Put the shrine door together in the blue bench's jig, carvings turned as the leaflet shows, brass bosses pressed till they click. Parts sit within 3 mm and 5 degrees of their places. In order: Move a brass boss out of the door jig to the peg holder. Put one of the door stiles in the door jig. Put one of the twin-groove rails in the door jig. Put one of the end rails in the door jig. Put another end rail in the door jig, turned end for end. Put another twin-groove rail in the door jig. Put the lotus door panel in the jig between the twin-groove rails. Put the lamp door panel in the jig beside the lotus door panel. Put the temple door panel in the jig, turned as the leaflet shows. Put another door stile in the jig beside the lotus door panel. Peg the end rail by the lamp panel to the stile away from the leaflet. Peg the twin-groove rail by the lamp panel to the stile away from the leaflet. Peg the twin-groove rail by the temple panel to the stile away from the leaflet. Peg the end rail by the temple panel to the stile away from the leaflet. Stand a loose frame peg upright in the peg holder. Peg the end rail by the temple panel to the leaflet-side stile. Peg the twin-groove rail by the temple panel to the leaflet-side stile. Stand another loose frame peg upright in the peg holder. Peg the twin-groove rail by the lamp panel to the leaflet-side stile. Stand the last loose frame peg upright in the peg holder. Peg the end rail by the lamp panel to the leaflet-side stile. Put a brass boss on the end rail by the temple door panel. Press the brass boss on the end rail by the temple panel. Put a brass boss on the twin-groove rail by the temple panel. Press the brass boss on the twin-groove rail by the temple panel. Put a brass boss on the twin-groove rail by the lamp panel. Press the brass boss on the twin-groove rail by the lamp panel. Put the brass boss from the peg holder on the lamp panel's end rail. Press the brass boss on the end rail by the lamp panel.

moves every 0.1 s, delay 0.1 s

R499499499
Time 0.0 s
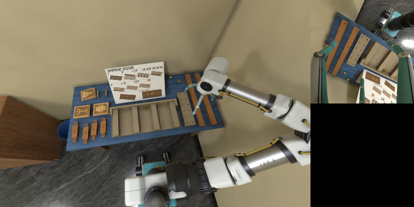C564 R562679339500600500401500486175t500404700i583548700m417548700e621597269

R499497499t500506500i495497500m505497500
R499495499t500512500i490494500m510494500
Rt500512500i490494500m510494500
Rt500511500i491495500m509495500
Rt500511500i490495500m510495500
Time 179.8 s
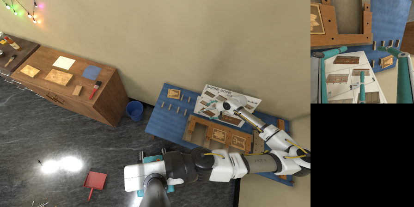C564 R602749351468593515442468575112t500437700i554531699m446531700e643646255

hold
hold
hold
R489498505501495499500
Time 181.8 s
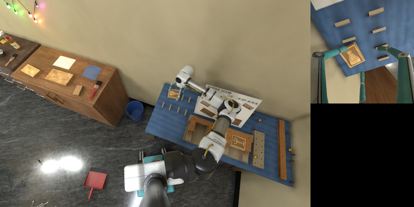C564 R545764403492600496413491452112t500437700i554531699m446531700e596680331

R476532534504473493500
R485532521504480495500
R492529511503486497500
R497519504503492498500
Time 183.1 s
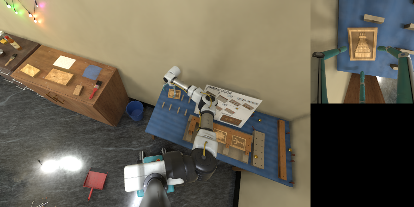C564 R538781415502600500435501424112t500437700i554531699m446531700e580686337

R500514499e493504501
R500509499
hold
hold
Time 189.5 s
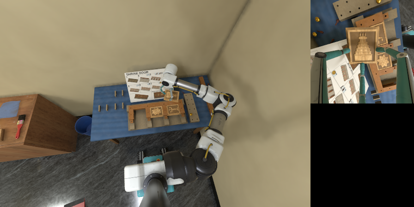C564 R526742387502600500435501424073t500449699i548528699m480512697e598671332

hold
hold
hold
hold
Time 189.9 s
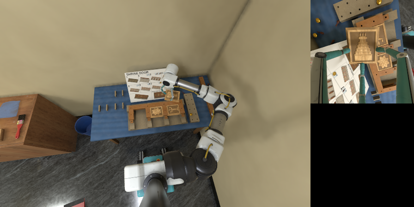C564 R527743388502600499435501424074t500449699i548528699m480512697e598671332

R492500491500510500500
R485502483500521500500
R477505474500532500500
R473506470500538500500
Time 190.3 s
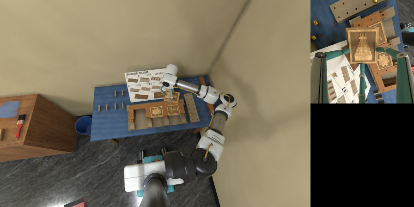C564 R524743384502600499425501434074t500449699i548528699m480512697e597673332

R470507467500541500500
R470507466500543500500
R470507466499543499500
R471507466499543500500e490512502
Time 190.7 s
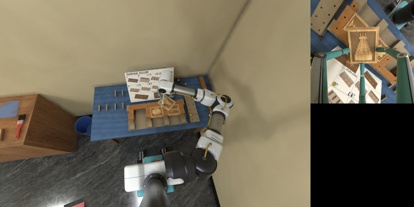C564 R515746374501600499403501477074t500449699i548528699m480512697e594678333

R470507467500543500500
R470507466500543500500
R470507466499544500500
R470507466499544500500
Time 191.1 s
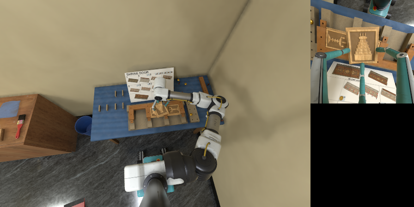C564 R505749362501600498404501527074t500449699i548528699m480512697e590683334

R471507466499544500500
R470507466500543500500
R470507466500543500500
R470507466500543500500
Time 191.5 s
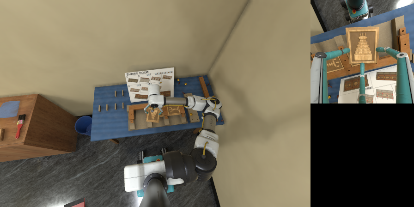C564 R495752351499600497430501571074t500449699i548528699m480512697e583690334

R471508467500543500500e480521498
R472509468500543500500e481520498
R475510471500543500500e483509502
R477511474500543500500e485510501
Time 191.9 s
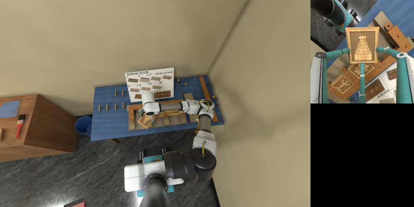C564 R486755340499600498473501596074t500449699i548528699m480512697e576697334

R479516476500541500500e485515497
R481521478500538500500
R485525482500532501500
R490524489500525501500
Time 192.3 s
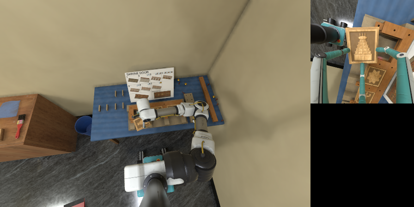C564 R479761333498600499521501598074t500449699i548528699m480512697e570703332

R495517494500515501500
R498509497500507500500
hold
hold
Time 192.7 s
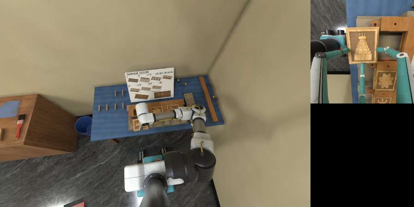C564 R478767331497600499538502593074t500449699i548528699m480512697e570707330

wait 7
R500499499
hold
hold
hold
R500503498501502499500
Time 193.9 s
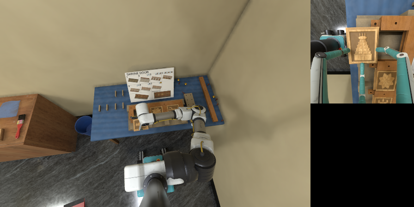C564 R478767331498600499538501593074t500449699i548528699m480512697e570707330

R501507499501503498500
R501509499
R500508499t501522497i476475495m503495499
R499506499
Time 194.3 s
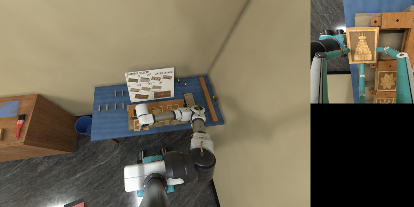C564 R479770331499600500540500592074t500449699i548528699m480512697e570708329

hold
R499500502
R498499505
R498498508
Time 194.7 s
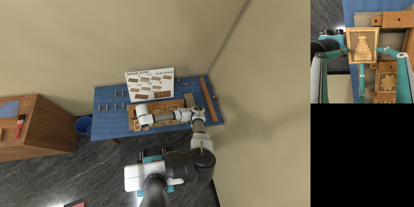C564 R478771332499600500540500592074t500449699i547529699m479512697e569709329

R498499508
hold
R499498504t501524498m505498499
hold
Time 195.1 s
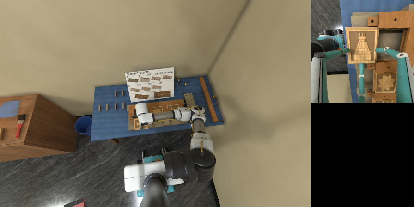C564 R478771334499600500540500592074t500448699i546528699m479510697e569708329

hold
hold
R499498503
R498499508
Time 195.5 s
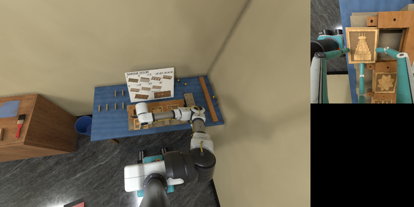C564 R478771334499600500540500592074t500448699i546528699m479511698e569708329

R497498512501501497500
R496498513501501494500e486491509
R495496512501500492500e480487513
R495497511501500492500t501517499i481483498m504498499e481484514
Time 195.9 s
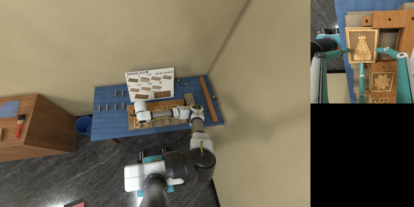C564 R477771339505600501540498591073t500448699i547528699m480510697e565706332

R496497507501500494500t500506500i494493500m501500500
Rt500499500i501499500m498501500
Rt500498500i501499500m497502501
R500499499t500498500i502500500m496502501
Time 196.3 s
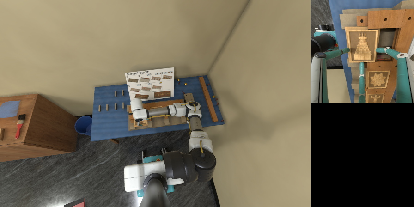C564 R477771341510600501540495591076t500446699i548530699m479511697e561703334

Rt500498500i502500500m497502500
Rt500495500i505502500m493504500
Rt500490500i509504500m483510501
Rt500489500i509505500m477514501
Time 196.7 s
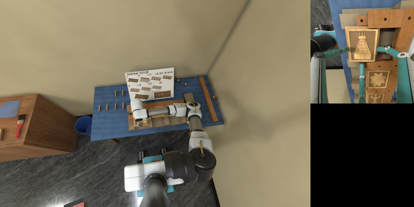C564 R477771341510600501540495591092t500440699i554532699m470516698e561703334

Rt500495500i505502500m477514501
Rt500501500i501500500
Rt500503500i498498500
R499498498502500499500t500503500i496498500m498502500
